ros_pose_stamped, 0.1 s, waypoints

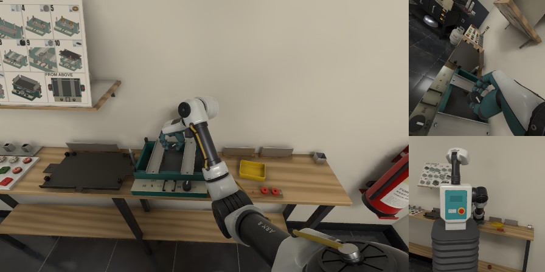R 579 -170 172, 8 8 -99, 65 75 11, 25, tips 13 27 124, 24 66 125, 5 68 126, -10 43 56, -22 42 51. Base. Head -28 40. Camera 75 -43 662, 67 -35 -65, -46 -89 1
pose: {position: {x: 0.5791, y: -0.1698, z: 0.1717}, orientation: {x: 0.348, y: 0.936, z: 0.049, w: 0.022}}
gripper: {position: 0.0251}
thumb: {thumb_x: 0.0132, thumb_y: 0.0267, thumb_z: 0.1237}
index: {index_x: 0.0240, index_y: 0.0659, index_z: 0.1252}
middle: {middle_x: 0.0054, middle_y: 0.0678, middle_z: 0.1256}
ring: {ring_x: -0.0104, ring_y: 0.0432, ring_z: 0.0556}
little: {little_x: -0.0220, little_y: 0.0415, little_z: 0.0509}
base: {forward: 0.0000, left: 0.0000, turn_left: 0.000}
head: {pan: -0.483, tilt: 0.697}

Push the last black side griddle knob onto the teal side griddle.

pose: {position: {x: 0.5751, y: -0.1487, z: 0.1651}, orientation: {x: 0.298, y: 0.953, z: 0.047, w: 0.018}}
gripper: {position: 0.0088}
thumb: {thumb_x: 0.0197, thumb_y: 0.0654, thumb_z: 0.1061}
index: {index_x: 0.0205, index_y: 0.0452, index_z: 0.1175}
middle: {middle_x: 0.0055, middle_y: 0.0468, middle_z: 0.1159}
ring: {ring_x: -0.0102, ring_y: 0.0426, ring_z: 0.0557}
little: {little_x: -0.0216, little_y: 0.0415, little_z: 0.0509}
head: {pan: -0.497, tilt: 0.697}
